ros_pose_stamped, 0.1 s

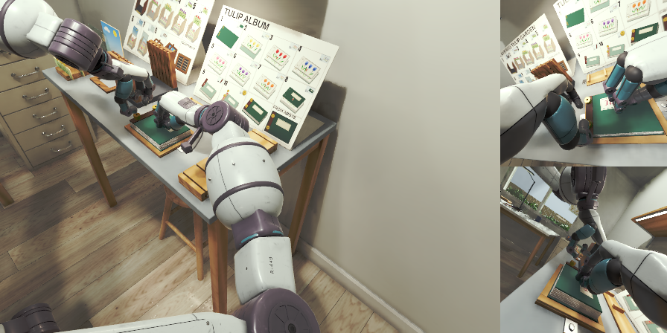R 653 240 44, -8 58 -81, -11 81 58, 0, tips 23 62 150, 35 69 156, 9 67 156. L 616 333 60, 1 -1 -100, -88 -47 0, 16, tips 24 -33 134, 26 -83 136, 9 -54 93. Base. Camera 369 -446 578, 48 54 -69, 78 -62 6
right_pose: {position: {x: 0.6526, y: 0.2405, z: 0.0444}, orientation: {x: 0.065, y: -0.950, z: -0.305, w: 0.020}}
right_gripper: {position: 0.0000}
right_thumb: {thumb_x: 0.0226, thumb_y: 0.0624, thumb_z: 0.1499}
right_index: {index_x: 0.0355, index_y: 0.0685, index_z: 0.1557}
right_middle: {middle_x: 0.0093, middle_y: 0.0672, middle_z: 0.1557}
left_pose: {position: {x: 0.6163, y: 0.3329, z: 0.0602}, orientation: {x: 0.857, y: -0.516, z: 0.008, w: 0.004}}
left_gripper: {position: 0.0156}
left_thumb: {thumb_x: 0.0243, thumb_y: -0.0328, thumb_z: 0.1336}
left_index: {index_x: 0.0256, index_y: -0.0830, index_z: 0.1355}
left_middle: {middle_x: 0.0086, middle_y: -0.0545, middle_z: 0.0927}
base: {forward: 0.0000, left: 0.0000, turn_left: 0.000}

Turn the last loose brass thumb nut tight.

right_pose: {position: {x: 0.6521, y: 0.2412, z: 0.0373}, orientation: {x: 0.065, y: -0.951, z: -0.301, w: 0.021}}
right_thumb: {thumb_x: 0.0214, thumb_y: 0.0576, thumb_z: 0.1517}
right_index: {index_x: 0.0331, index_y: 0.0611, index_z: 0.1531}
right_middle: {middle_x: 0.0087, middle_y: 0.0615, middle_z: 0.1533}
left_pose: {position: {x: 0.6098, y: 0.3320, z: 0.0592}, orientation: {x: 0.895, y: -0.447, z: -0.002, w: 0.002}}
left_thumb: {thumb_x: 0.0241, thumb_y: -0.0333, thumb_z: 0.1338}
left_index: {index_x: 0.0262, index_y: -0.0824, index_z: 0.1356}
left_middle: {middle_x: 0.0086, middle_y: -0.0545, middle_z: 0.0928}
base: {forward: 0.0001, left: 0.0000, turn_left: 0.000}
